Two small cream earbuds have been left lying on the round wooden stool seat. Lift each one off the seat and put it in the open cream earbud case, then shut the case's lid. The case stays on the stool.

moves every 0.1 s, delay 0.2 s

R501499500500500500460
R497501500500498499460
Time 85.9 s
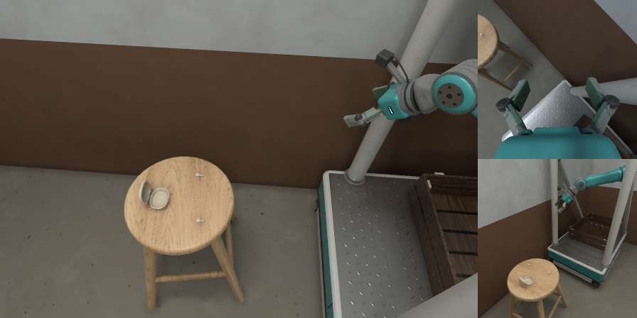C553 R574634389462574556571485569096

R495501501501496498460
R497500501
hold
R501499500500500500460
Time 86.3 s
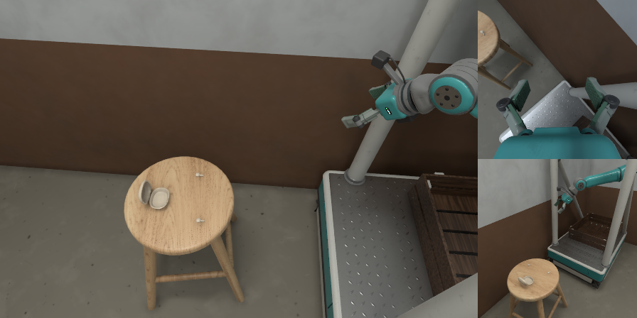C553 R572635389461574555568483571086

R501499501500500500465
hold
hold
hold
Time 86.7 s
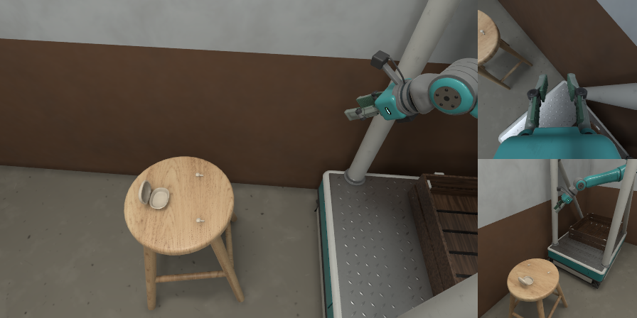C553 R572635389461574555568483571034

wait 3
R502499500
hold
hold
R499499501501498498500
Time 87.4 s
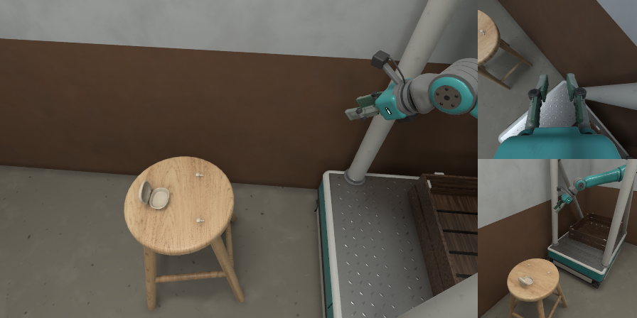C553 R572635389461574555569483571034

R493502500504487491500
R486504499508475483500
R482505498510468478500
R479506498511465476500
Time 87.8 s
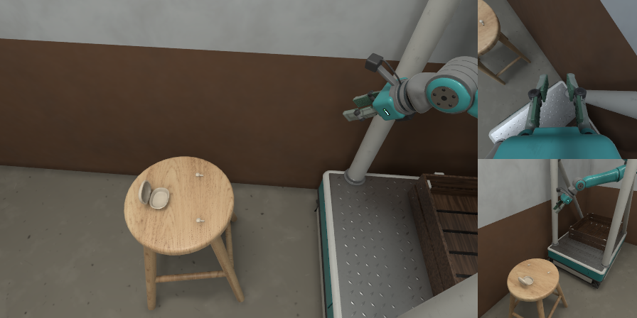C553 R569636388461576552550470581034

R478507498511464477500
R478506498511462478500
R477507497510462479500
R476507497510461480500
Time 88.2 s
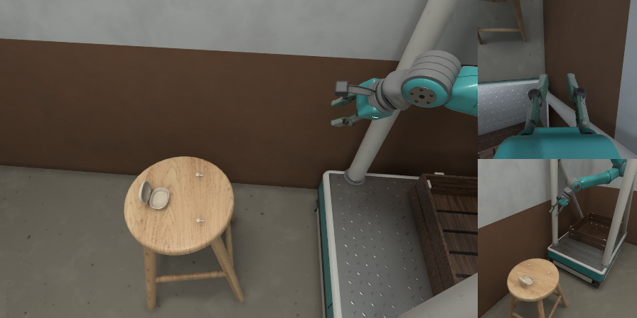C553 R559639388463582544488449585034

R475507498510460481500
R474508497510460482500
R472508497510460483500
R471508497510459484500
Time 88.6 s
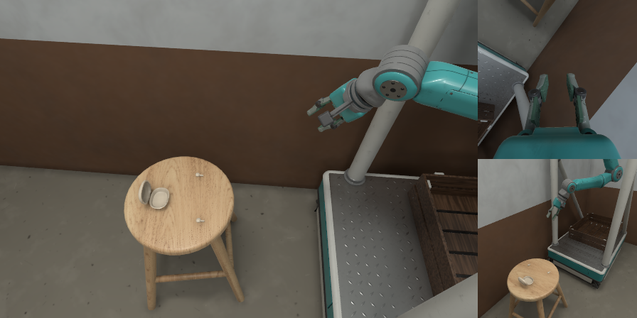C553 R548643387464586535430450551034

R470510497510458485500
R468510497509458486500
R465511497509458487500
R463512497509457488500
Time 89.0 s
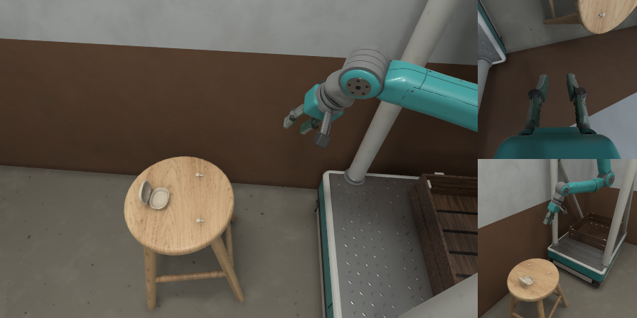C553 R534647386466590526406467491034

R459514496509457489500
R454516496508457491500
R448519496507459492500
R445521496507462493500
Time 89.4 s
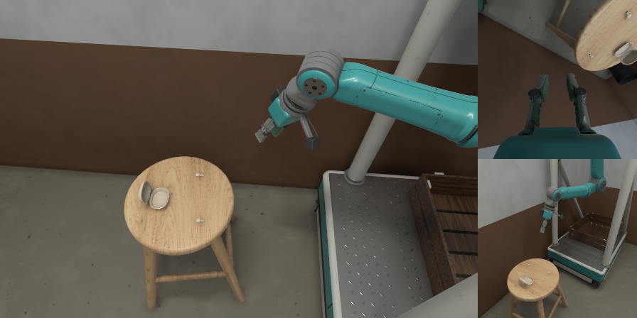C553 R516654384467593517428487432034

R444524495506469496500
R445526496504477498500
R450528497502485498500
R457528498501492499500
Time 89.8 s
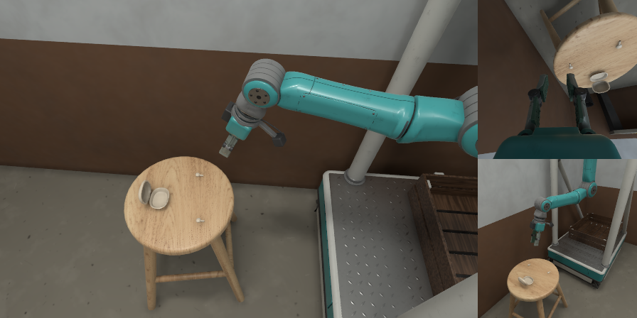C553 R491665383469594510467499406034

R472524499
R485518500500499501500
R495509500
hold
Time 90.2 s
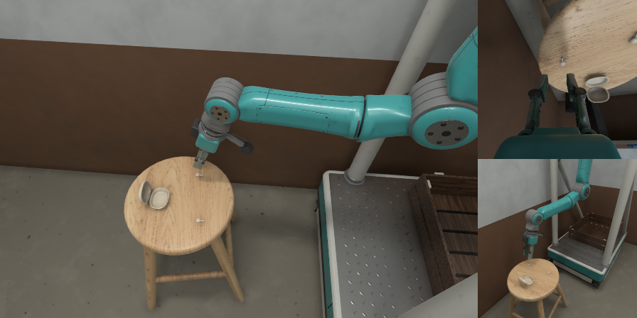C553 R477676382469595508474500403034

R501499500
hold
R500500500
R497508497
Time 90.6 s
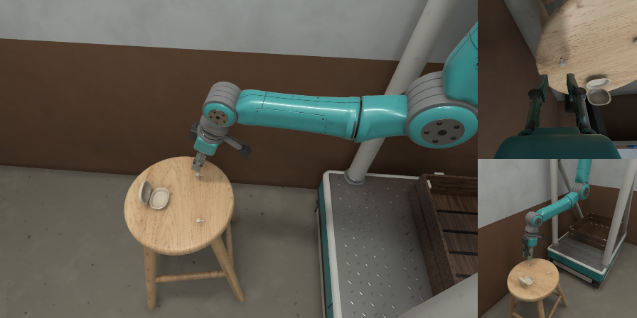C553 R477677382469595508474500403034

R494517495500499500500
R494520495500498500500
R495518497
R496513499
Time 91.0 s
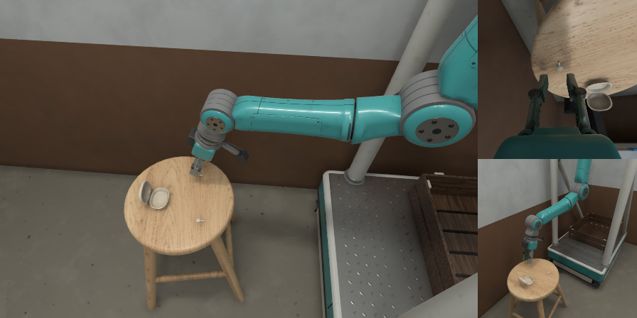C553 R475683381469595508476500403034

R497508500
R499504500
hold
hold
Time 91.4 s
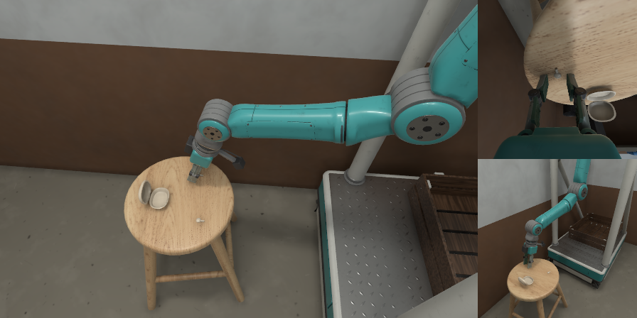C553 R473688381469595508476500403034

R501499500500500500490
R501499500500500500490
R501500500500500500475
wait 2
R500500500
hold
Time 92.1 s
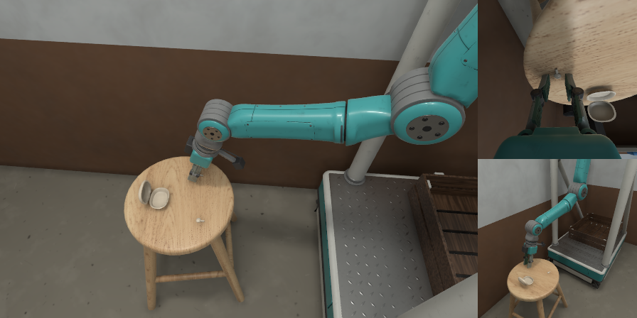C553 R473688381469595508476500403024

hold
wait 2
R499495498
R496486495
R486480487500497501500
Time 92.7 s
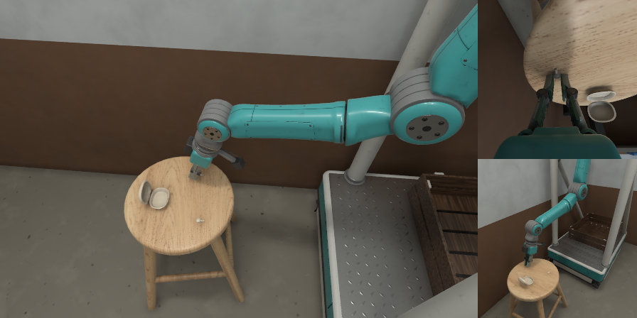C553 R473688380469595508476500403012

R472480476500494501500
R463484469500492501500
R460490467500491502500
R466496472500492502500
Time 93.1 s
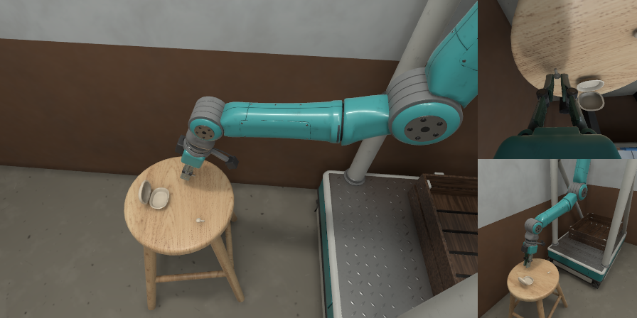C553 R464680373468594506482500402012

R476501481
R487503490499498501500
R495501496
hold
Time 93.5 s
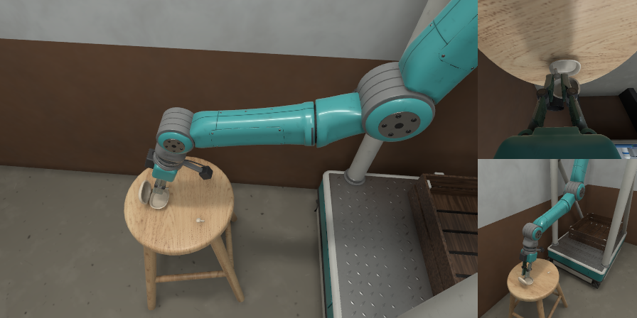C553 R451680363466594504490500400012

hold
R501499500
R501502499
R500508499
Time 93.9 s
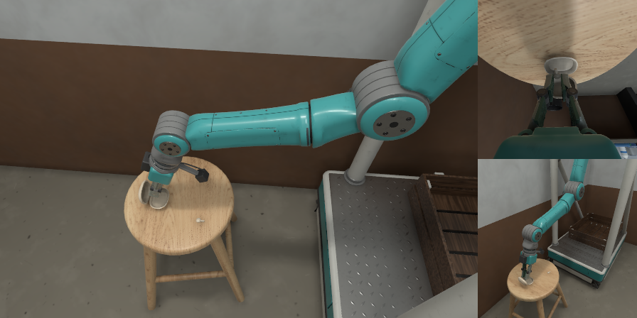C553 R451680362465594503491500400012

R500511500
R501509500
R501505500
R501502500
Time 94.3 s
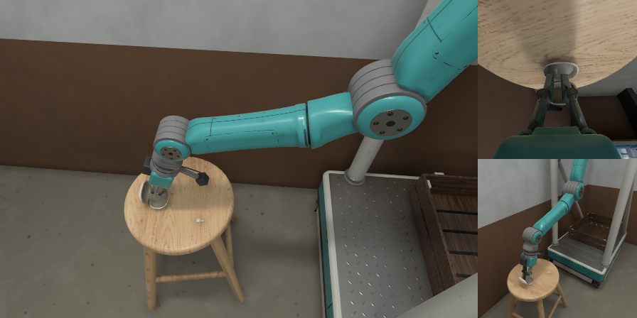C553 R450685362465594503491500400012

hold
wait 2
R501498500500500500510
R501498500500500500504
R500499500
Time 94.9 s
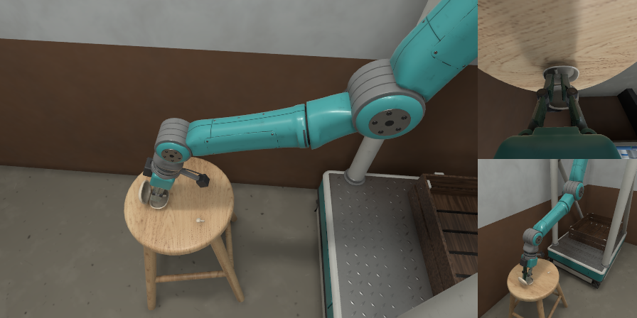C553 R451685362465594503491500400012

hold
R503495499
R507489497
R515486493500499500500
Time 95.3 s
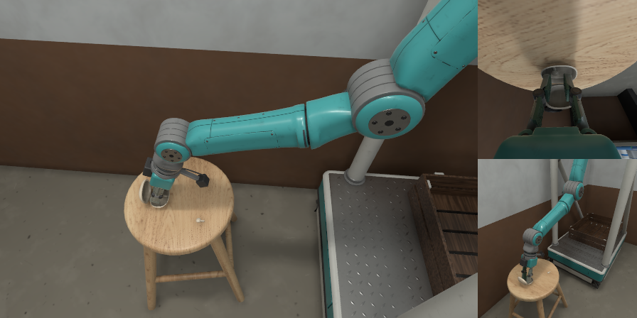C553 R451685362465594503491500400022

R525485487500498500500
R535488481500496498500
R541492477500494498500
R541497476500493498500
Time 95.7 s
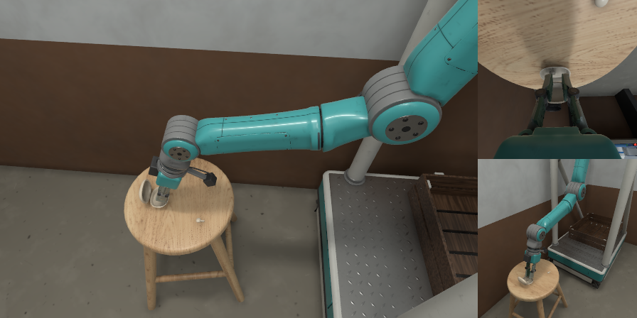C553 R459680358466594502493500400017

R537502478500494498500
R528505483500496498500
R518507488
R509506494
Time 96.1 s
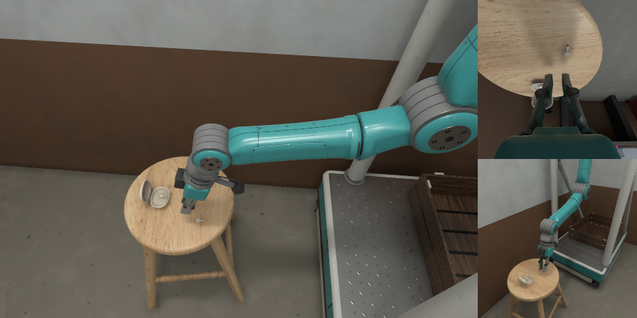C553 R475679348468595500502500400017

hold
R501500499
hold
hold
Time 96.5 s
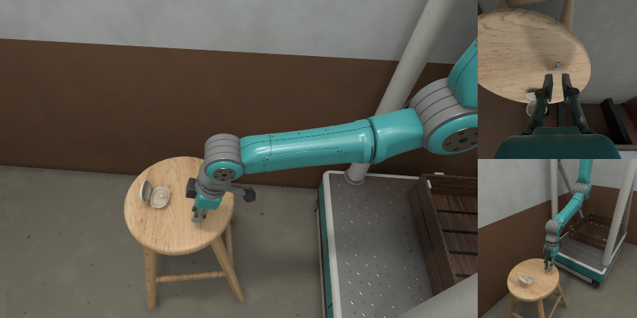C553 R478681345469595499503500400017

R499504500500500500510
R498510500
R498511500
R499508500
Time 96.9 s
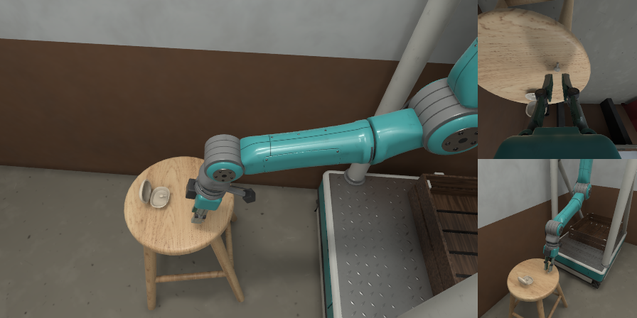C553 R478683345469595499503500400017

R499506500
R499505500
R499502500
hold
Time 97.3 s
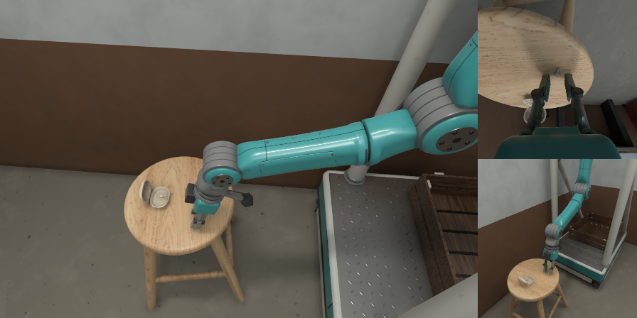C553 R477687345469595499503500400027

hold
R500499500500499501482
hold
R501499500500500500500
hold
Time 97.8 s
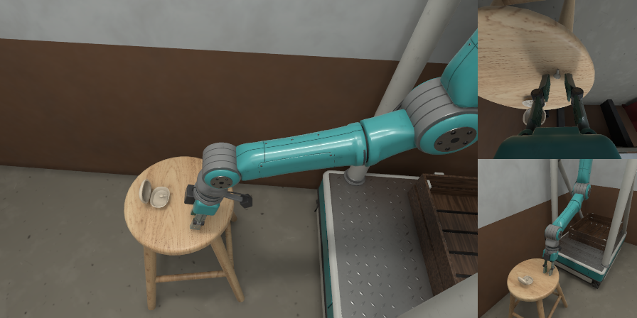C553 R477688345469595499504500400027

hold
hold
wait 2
R500499500
hold
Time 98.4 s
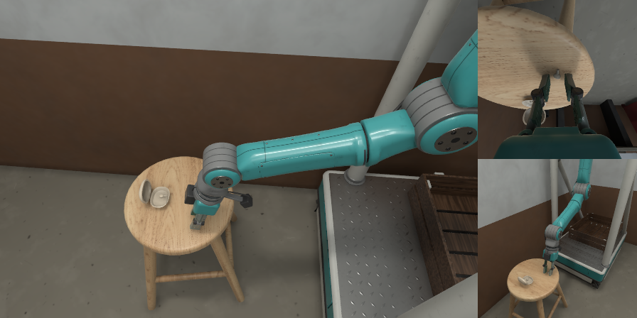C553 R477688345469595499504500400021

hold
hold
R498494501
R494486503
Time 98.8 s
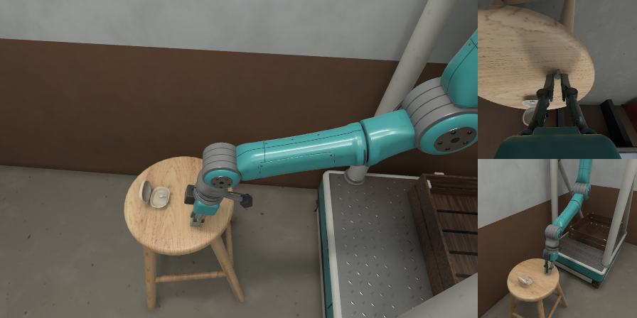C553 R477688345469595499504500400012

R483480509500502501500
R467479516500505502500
R456484520500507502500
R452490520500507502500
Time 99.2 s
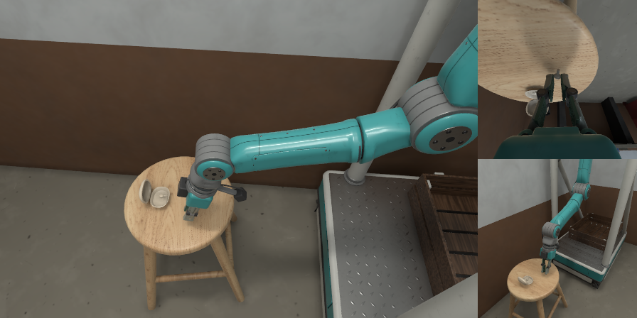C553 R469681349467595500500500400012

R459496517500506502500
R471501512
R485503507
R495501503
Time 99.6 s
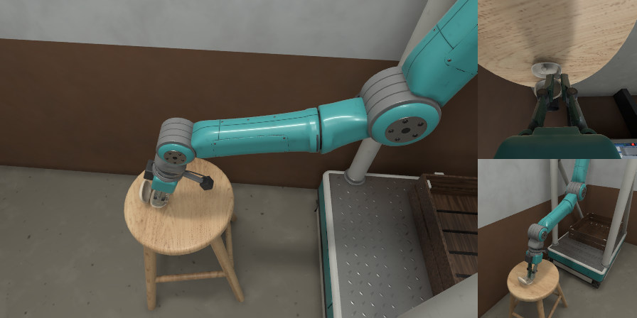C553 R451680357466594502492500400012

hold
R500498500500500501500
hold
hold
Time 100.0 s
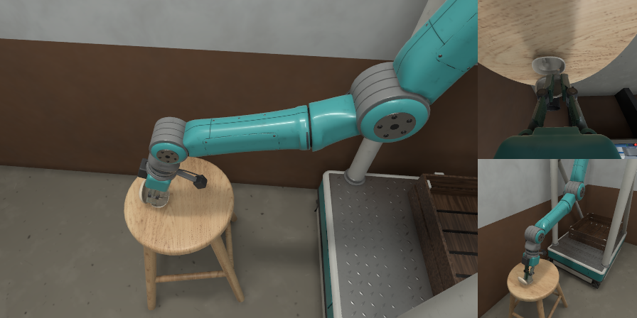C553 R450680357465594503492500400012

R501499500
hold
R501503501
R501507502
R501507502
R501505500
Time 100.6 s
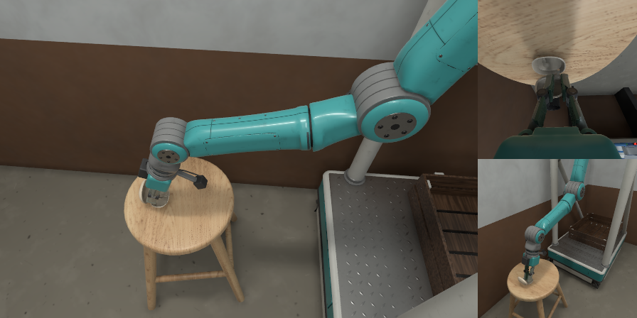C553 R450681358465594503492500400012

R501502500
hold
R501499500
hold
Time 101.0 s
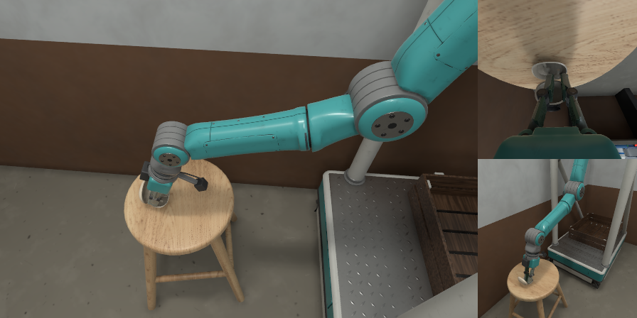C553 R450684358465594503492500400012

R501499500500500500510
R501499500500500500505
hold
hold
R501497500
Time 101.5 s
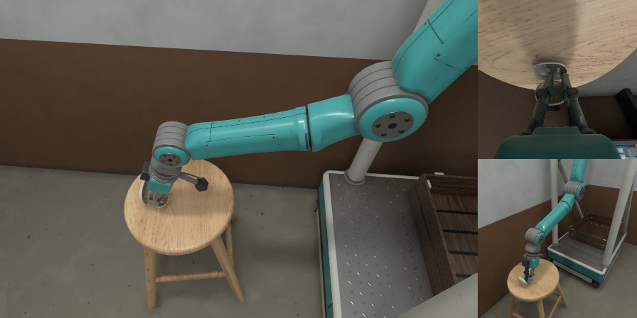C553 R450684358465594503492500400022

R502490500
R503481500
R501470500
R497464502
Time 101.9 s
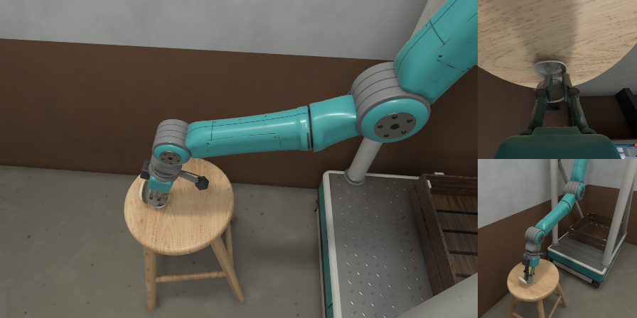C553 R451680358465594503492500400017

R482472505
R467487508500499500500
R467505509
R477518507
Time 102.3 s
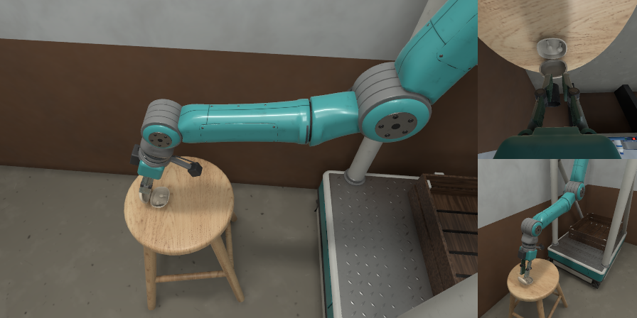C553 R443669360465594502493500400017

R490520504
R500516502
R503509500
hold
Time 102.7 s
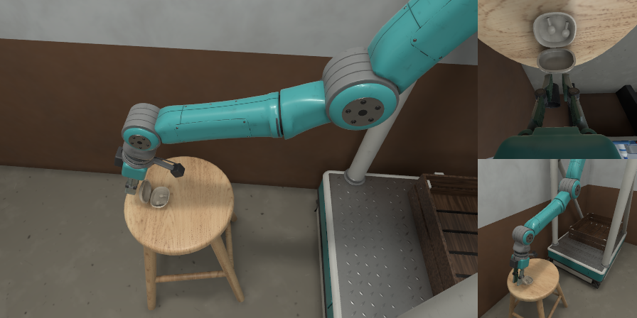C553 R437677362465594502493500400017

R501499500
hold
R502498500
R506495499
R511492499
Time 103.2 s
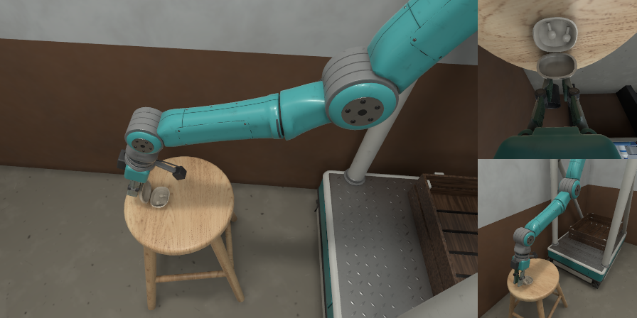C553 R438678362465594502493500400017

R513491499
R515492499
R515495499
R515500500
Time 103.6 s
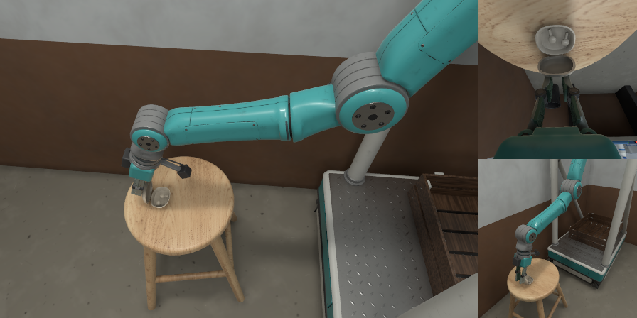C553 R442675362465594502493500400017

R515506500
R514509500
R512510500
R508508500
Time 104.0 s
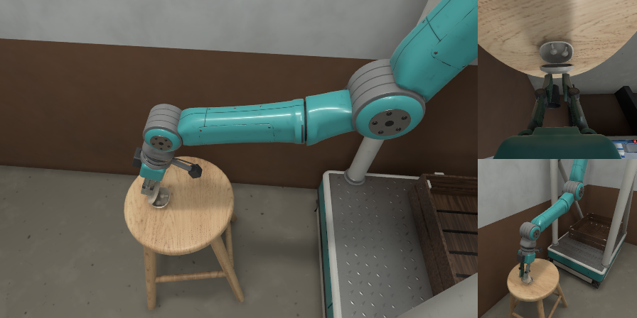C553 R448677361465594502493500400017

R506507500
R504506500
hold
hold
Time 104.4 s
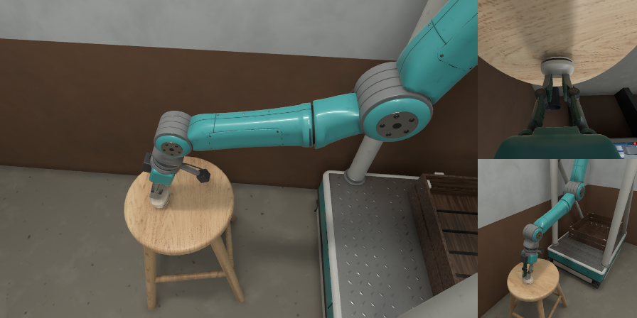C553 R452681361465594502493500400017

R501491500500500500540
R502482500500500500540
R505471499500500500540
R507464499500500500540
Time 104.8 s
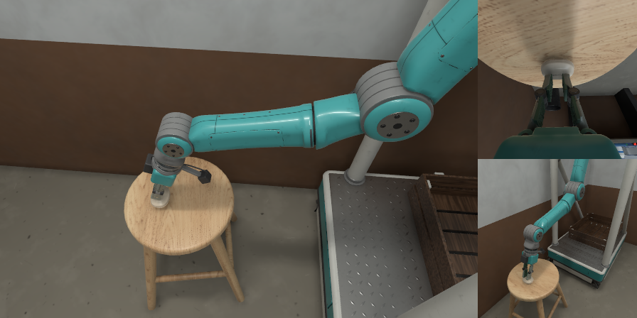C553 R452679361465594502493500400017

R510462500500500500540
R512464500500500500534
R510472499
R507481499
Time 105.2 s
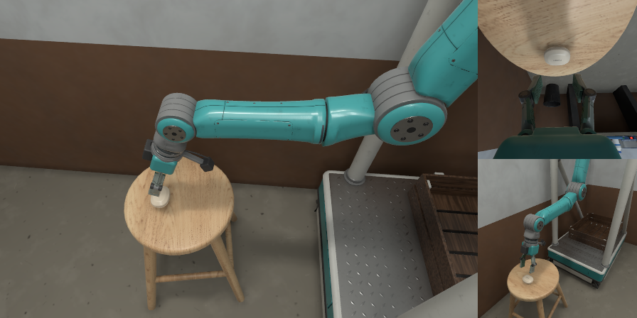C553 R456664361465593502493500400072

R504490500
hold
hold
hold
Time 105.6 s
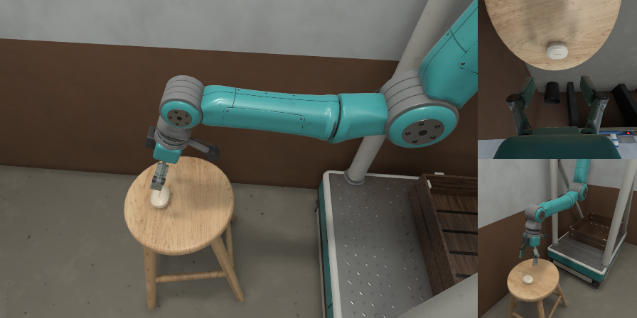C553 R458657361465594502493500400080

hold
hold
hold
hold
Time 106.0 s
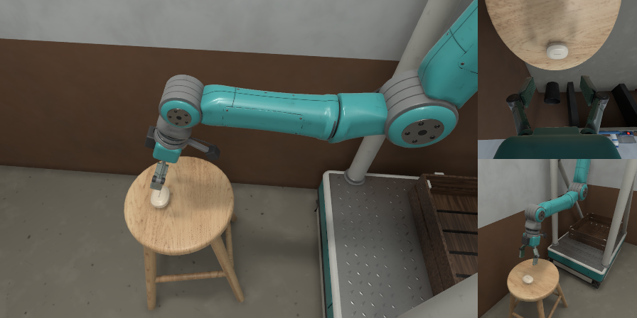C553 R458657361465594502493500400080

hold
hold
hold
hold
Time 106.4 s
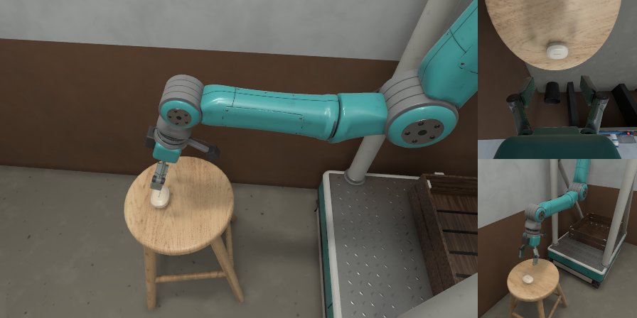C553 R458657361465594502493500400080

done
